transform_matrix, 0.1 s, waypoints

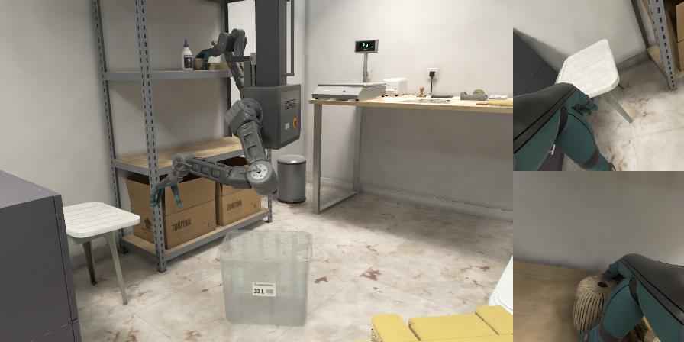R 681 -506 1133, 53 25 -81, 79 -48 38, 70, tips 15 5 124, 21 90 125, 4 88 125, -12 85 122. L 319 395 554, 0 0 -100, -100 0 0, 96, tips 15 12 123, 21 -106 124, 4 -106 125, -13 -107 122. Base. Camera -682 1738 1101, 39 -89 -24, -92 -40 -2
right matrix: 0.299 0.791 0.534 0.681 0.840 -0.484 0.246 -0.506 0.453 0.375 -0.809 1.133; gripper: 0.070; thumb: 0.015 0.005 0.124; index: 0.021 0.090 0.125; middle: 0.004 0.088 0.125; ring: -0.012 0.085 0.122
left matrix: 0.000 -1.000 0.000 0.319 -1.000 0.000 0.000 0.395 0.000 0.000 -1.000 0.554; gripper: 0.096; thumb: 0.015 0.012 0.123; index: 0.021 -0.106 0.124; middle: 0.004 -0.106 0.125; ring: -0.013 -0.107 0.122
base: 0.000 0.000 0.000

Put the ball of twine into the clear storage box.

right matrix: 0.300 0.788 0.537 0.678 0.839 -0.486 0.243 -0.505 0.453 0.378 -0.807 1.146; gripper: 0.056; thumb: 0.015 0.022 0.124; index: 0.021 0.083 0.126; middle: 0.004 0.084 0.125
